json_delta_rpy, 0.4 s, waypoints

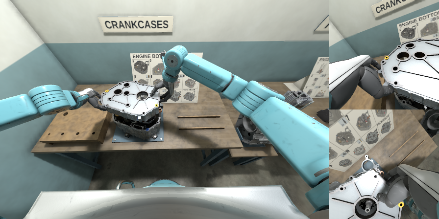R 511 38 259, -4 78 -62, 6 -62 -78, 24, tips 14 28 122, 23 69 124, 5 65 126. L 473 285 250, 17 -31 -94, -90 -44 -2, 31, tips 15 -19 124, 14 -84 124, 7 -45 63. Base. Camera 125 -1 654, 61 -1 -79, -2 -100 0

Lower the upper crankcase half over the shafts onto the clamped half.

{"right": {"position": {"x": -2.2, "y": -1.5, "z": -4.7}, "rotation": {"roll": -3.0, "pitch": -0.8, "yaw": 1.6}, "grip": 0.09, "thumb": {"thumb_x": 2.7, "thumb_y": 45.5, "thumb_z": -23.7}, "index": {"index_x": -3.0, "index_y": -29.0, "index_z": -11.0}, "middle": {"middle_x": -0.2, "middle_y": -20.4, "middle_z": -12.2}}, "left": {"position": {"x": 1.0, "y": 1.9, "z": 0.6}, "rotation": {"roll": 0.0, "pitch": -0.3, "yaw": 0.1}, "grip": 0.16, "thumb": {"thumb_x": 6.1, "thumb_y": -50.0, "thumb_z": -23.3}, "index": {"index_x": 9.7, "index_y": 60.7, "index_z": -27.3}, "middle": {"middle_x": 0.0, "middle_y": -0.1, "middle_z": 0.0}}, "base": {"forward": 0.0, "left": 0.1, "turn_left": 0.0}}
